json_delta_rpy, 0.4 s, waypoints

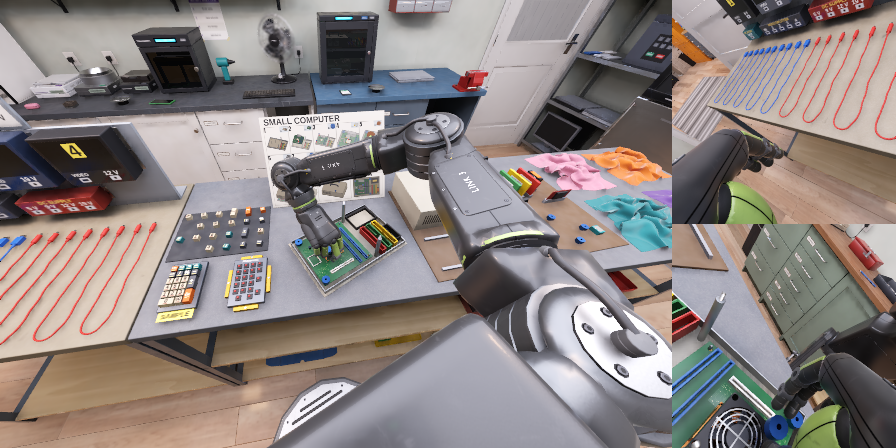R 413 -181 81, 0 1 -100, -97 -26 -1, 28, tips 15 26 125, 24 68 125, 6 68 126, -10 40 66, -22 40 58. L 349 470 219, 0 0 -100, -82 -57 1, 96, tips 15 12 123, 21 -106 124, 4 -106 125, -13 -107 122, -28 -104 102. Base. Head -28 48. Camera 93 -35 574, 59 -32 -74, -47 -88 0

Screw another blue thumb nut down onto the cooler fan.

{"right": {"position": {"x": 0.7, "y": -2.5, "z": -0.1}, "rotation": {"roll": -0.3, "pitch": 0.4, "yaw": 44.4}, "thumb": {"thumb_x": -0.1, "thumb_y": 0.2, "thumb_z": 0.0}, "middle": {"middle_x": 0.0, "middle_y": -0.1, "middle_z": 0.0}, "ring": {"ring_x": 0.0, "ring_y": 0.0, "ring_z": -0.1}, "little": {"little_x": 0.5, "little_y": -0.5, "little_z": 1.0}}, "left": {"position": {"x": 0.2, "y": -0.3, "z": 0.3}, "rotation": {"roll": 0.1, "pitch": -0.1, "yaw": 0.0}, "ring": {"ring_x": -0.1, "ring_y": 0.0, "ring_z": 0.0}}}
